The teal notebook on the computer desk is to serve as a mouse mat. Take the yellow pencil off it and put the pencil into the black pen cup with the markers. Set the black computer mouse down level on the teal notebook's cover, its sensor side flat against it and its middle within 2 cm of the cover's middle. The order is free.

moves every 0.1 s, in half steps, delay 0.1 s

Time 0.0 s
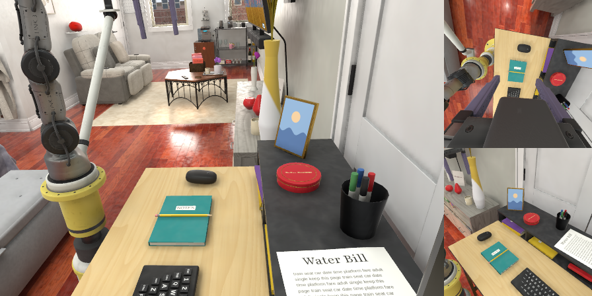C525 R458517470507600494600493501080e396481440

hold
R495512493
R491528482500504500500
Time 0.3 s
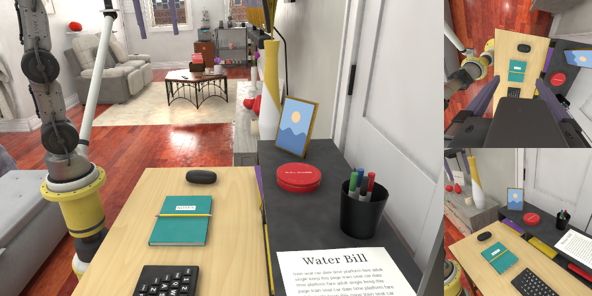C525 R458517470507600494600493501080e396481440

R487550468501514498500
R480574455502526494500
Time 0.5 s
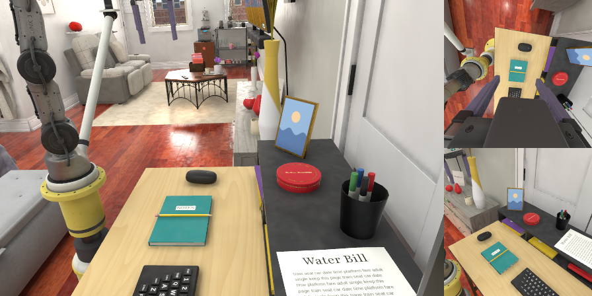C525 R457521468507600494600493498080e393481438

R478584448504536493500
R478584448505544491494
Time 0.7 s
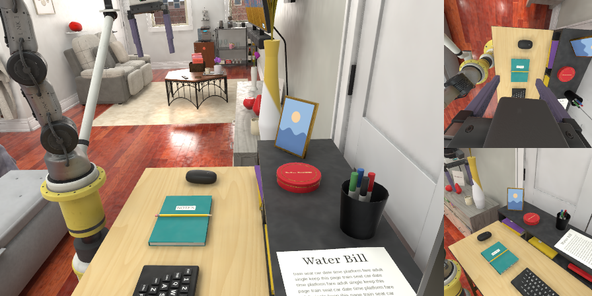C525 R455531462508599494599491487080e387481435

R480584449506548490500
R480584449506548490491
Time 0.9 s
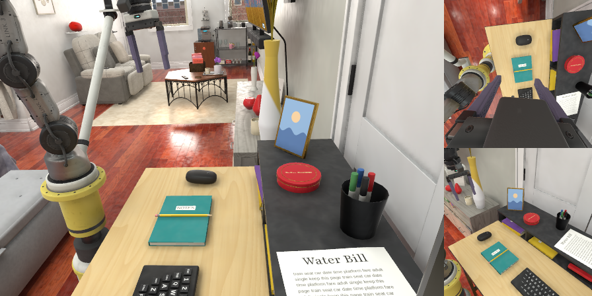C525 R452540456511599495594488469074e380481432

R482584450508548491500
R483586452509548489491
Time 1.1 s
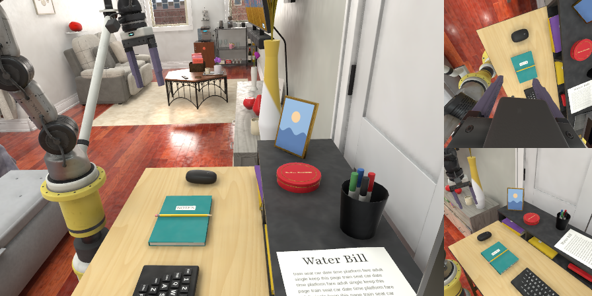C525 R450550451513599495586486452065e374483430

R485586453509548489500
R486586454509548489492
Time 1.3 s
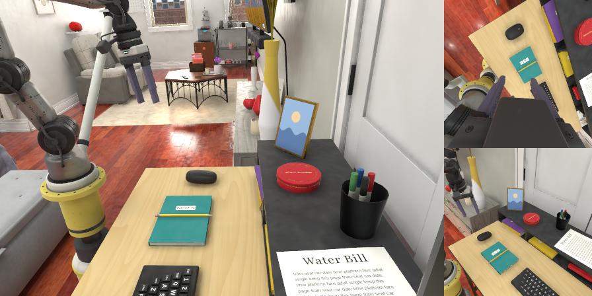C525 R449560445517599496575485436056e370484430

R488588456509548489500
R489588457511546491491
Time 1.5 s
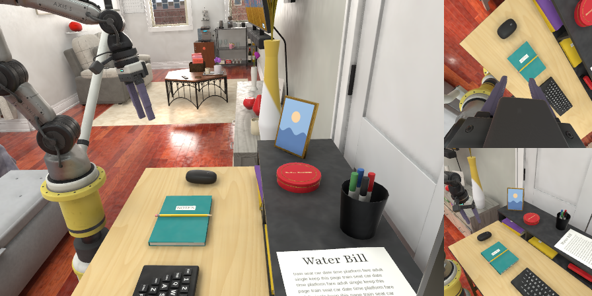C525 R447569440520598497561485422048e367485431

R491590458512546489500
R492590460512548489495
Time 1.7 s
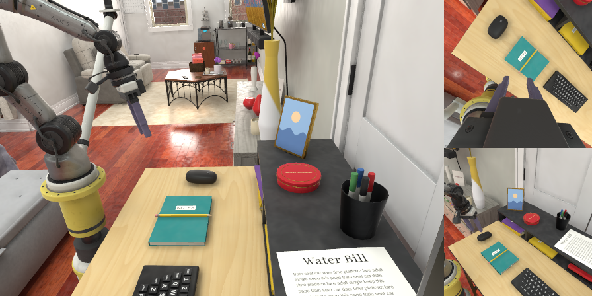C525 R446579435523597498546487412039e366486433

R495592462513548490500
R500594466515546492500
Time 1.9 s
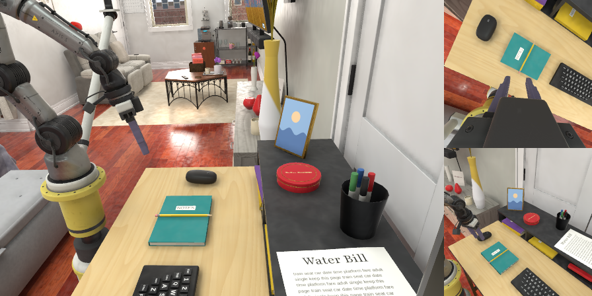C525 R445590431526596498528490405034e369487436

R506596471514542493500
R511598475509534495500
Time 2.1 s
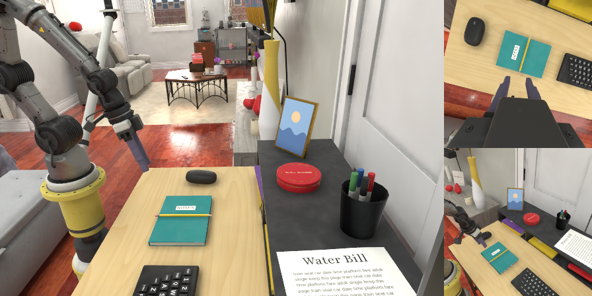C525 R446601428529596499511496401034e376487437

R511584481505524497500
R512562489503512497500
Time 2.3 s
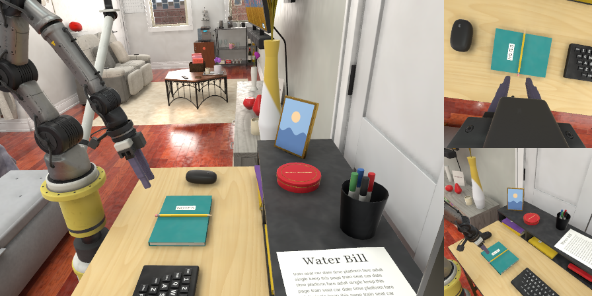C525 R447611425530596499499499400034e387489435

R509536495
R504514498500500500500
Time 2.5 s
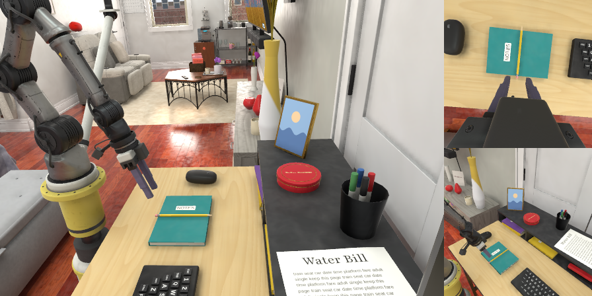C525 R448617424531595499495500400034e392494434

hold
hold
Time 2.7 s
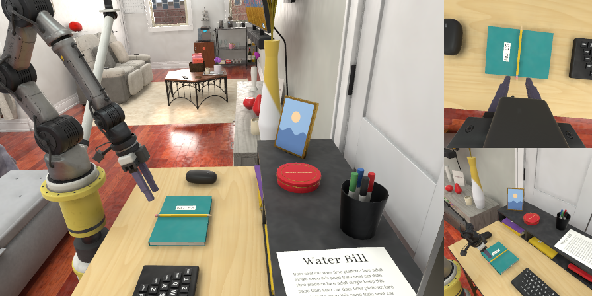C525 R448618424530595499495500400034e393495434

hold
hold
R506514500
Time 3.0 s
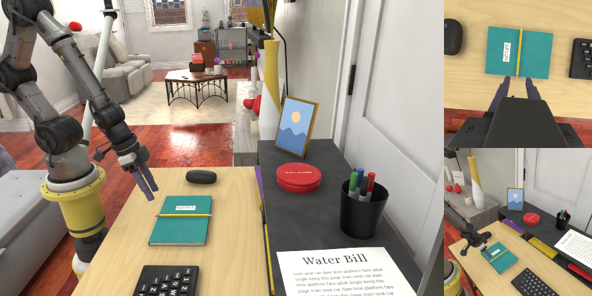C525 R448618424530595499495500400034e393495434

R512530502500500500494
R516548503
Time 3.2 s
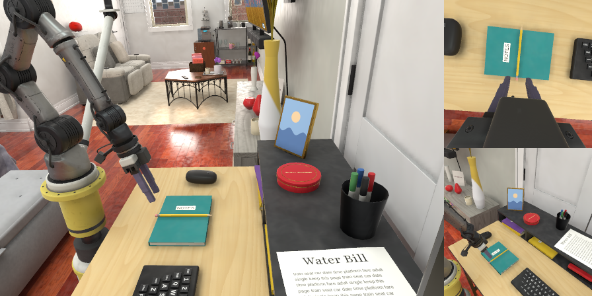C525 R449620424530595499495500400031e394496433

R520560501
R518556500
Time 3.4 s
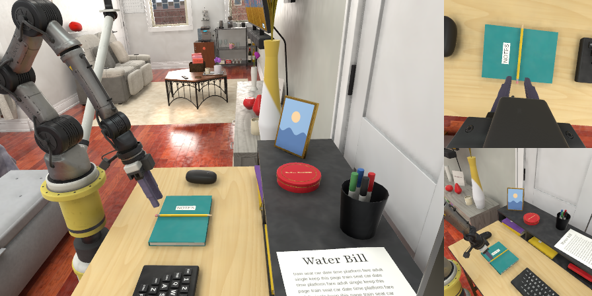C525 R451626424530595499495500400028e398501433

R514544499
R510530501
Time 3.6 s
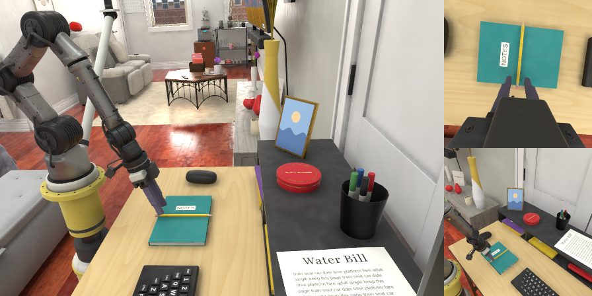C525 R453632424530595499495500400028e401507432

R507520501500500500497
R503510500
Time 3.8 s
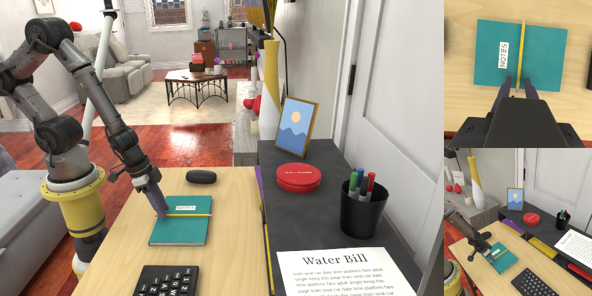C525 R454635424530595499495500400028e402510432

R500504500
hold
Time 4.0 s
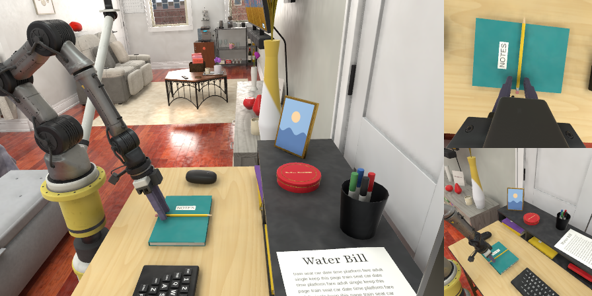C525 R454636424530595499495500400025e403511432

R500500500500500500475
hold
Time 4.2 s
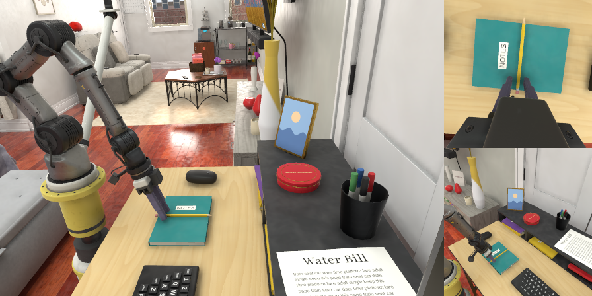C525 R454636424530595499495500400018e403511432

hold
hold
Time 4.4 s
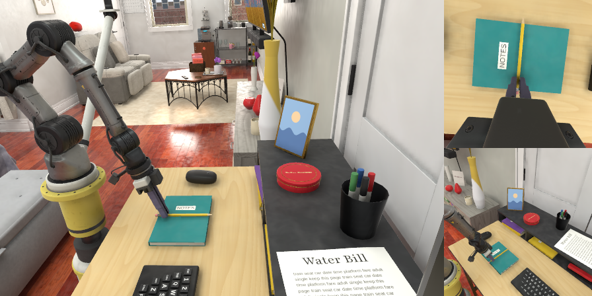C525 R454636424530595499495500400006e403511432

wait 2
R500478500
R503452500
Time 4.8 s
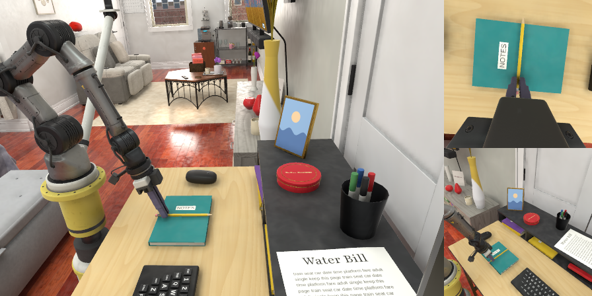C525 R454636424530595499495500400006e403511432

R510424498498496499500
R515402494494488498500e474426507
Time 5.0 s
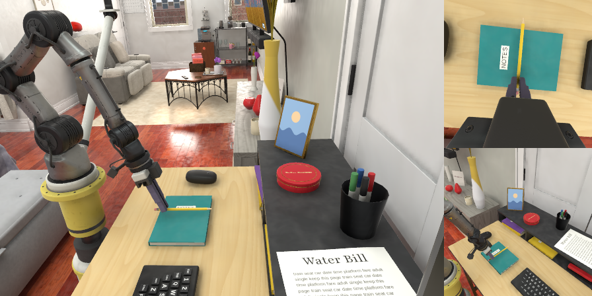C525 R455629424530595499496500400006e402506432

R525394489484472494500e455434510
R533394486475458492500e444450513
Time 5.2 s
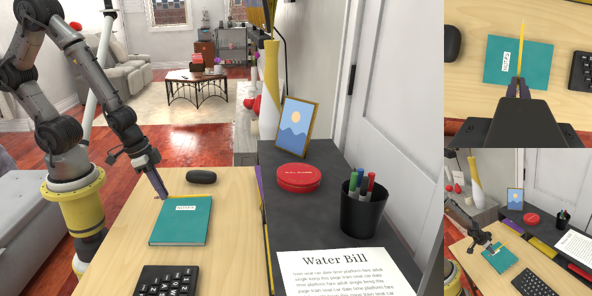C525 R457617423532595497502496400006e400498433

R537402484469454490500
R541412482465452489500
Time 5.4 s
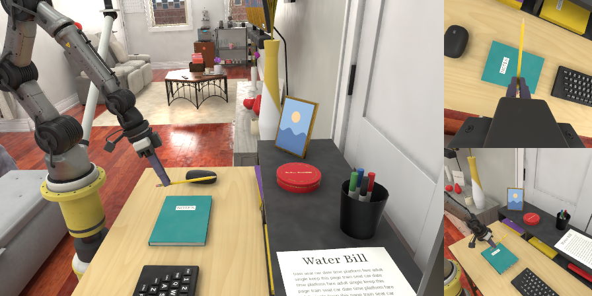C525 R461605422536593494519486403006e393492434

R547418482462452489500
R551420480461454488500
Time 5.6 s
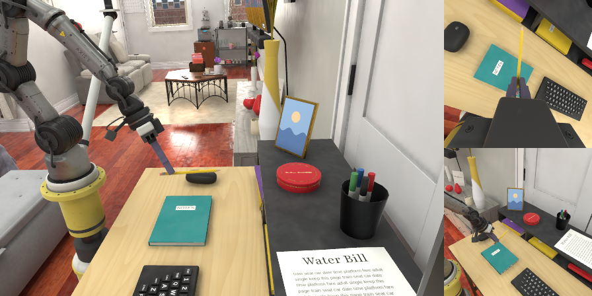C525 R465596420542590488536472411006e387490435

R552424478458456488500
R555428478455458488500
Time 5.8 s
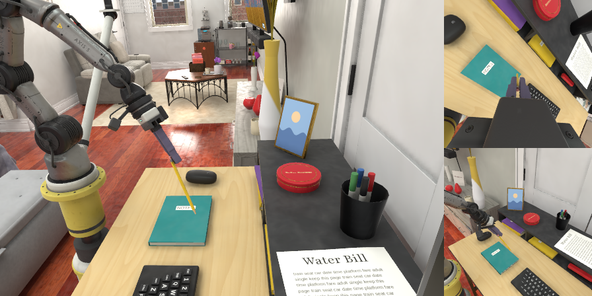C525 R471587418549586483549457424006e384490436

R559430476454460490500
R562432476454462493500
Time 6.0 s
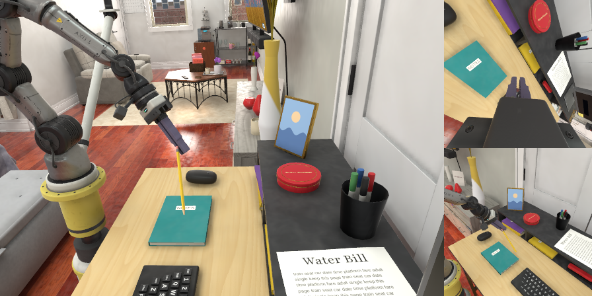C525 R477579415556580476557443441006e382490436

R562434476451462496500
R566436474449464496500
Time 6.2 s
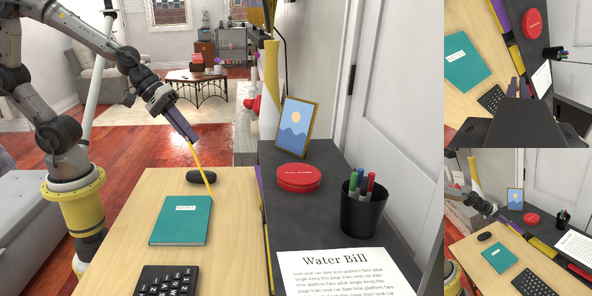C525 R484572413561574471563433462006e382490435

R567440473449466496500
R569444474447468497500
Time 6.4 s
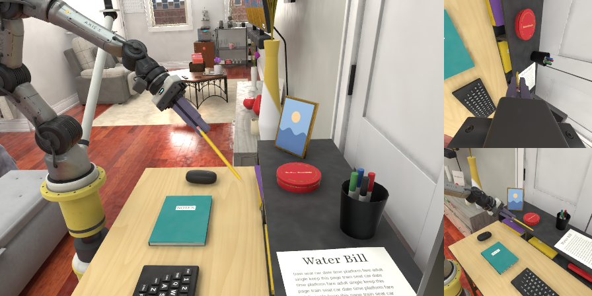C525 R492565410566567466566426485006e384491435

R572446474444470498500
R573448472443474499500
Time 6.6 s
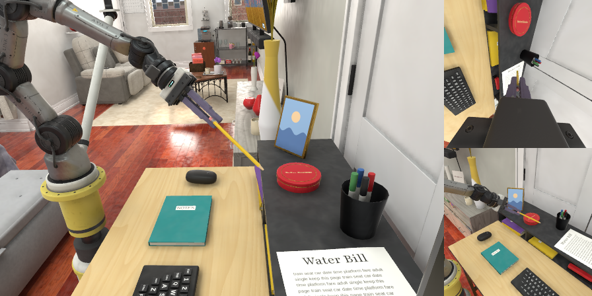C525 R500559407571559462566425508006e388492435

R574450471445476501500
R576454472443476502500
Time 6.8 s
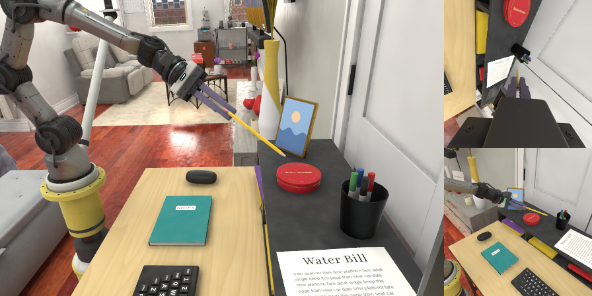C525 R508553404575550457564430531006e392494435

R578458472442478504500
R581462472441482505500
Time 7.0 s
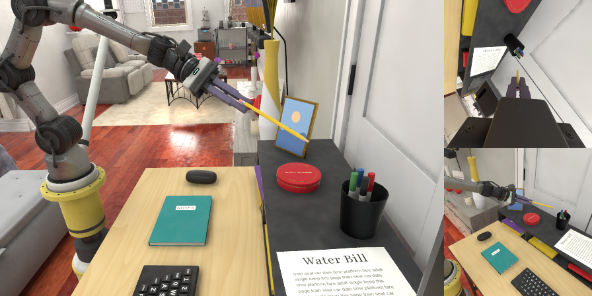C525 R517548401579541454561439551006e398495434

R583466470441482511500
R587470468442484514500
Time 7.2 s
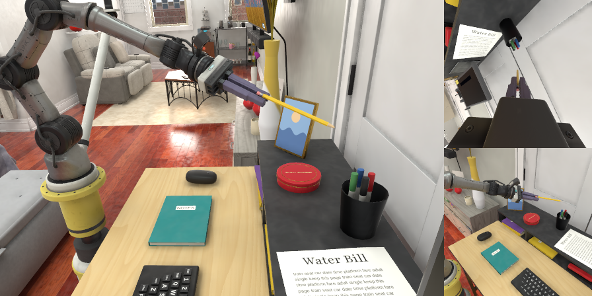C525 R526545398581532451559455567006e405498434

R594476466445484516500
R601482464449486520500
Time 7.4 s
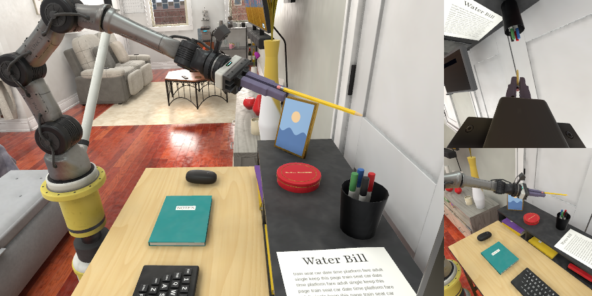C525 R536541395582526450556474578006e414500433

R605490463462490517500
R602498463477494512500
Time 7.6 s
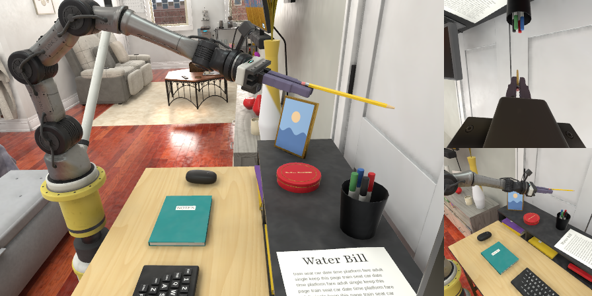C525 R547540391583524449554493584006e424501431

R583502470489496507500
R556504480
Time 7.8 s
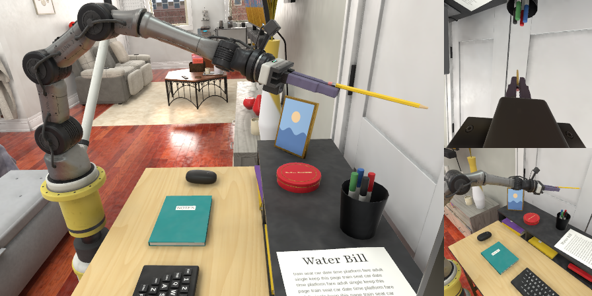C525 R558540387583523449552501585006e435504429

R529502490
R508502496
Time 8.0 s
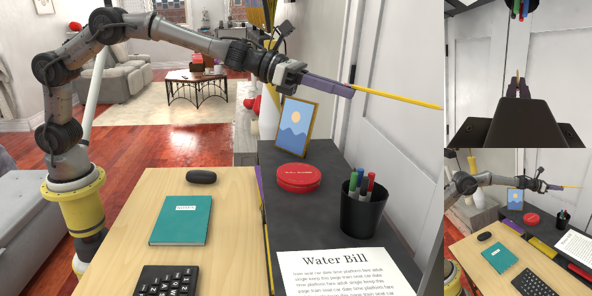C525 R563540385583523449552502586006e441507427

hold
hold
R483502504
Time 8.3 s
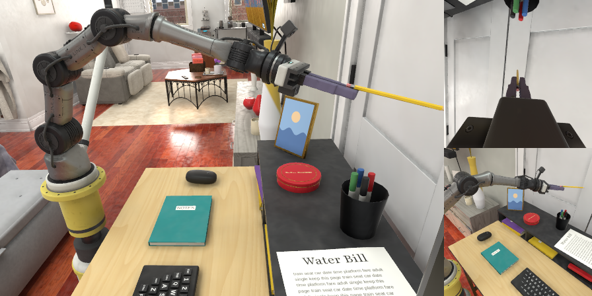C525 R564540385583523449552502586006e442507427

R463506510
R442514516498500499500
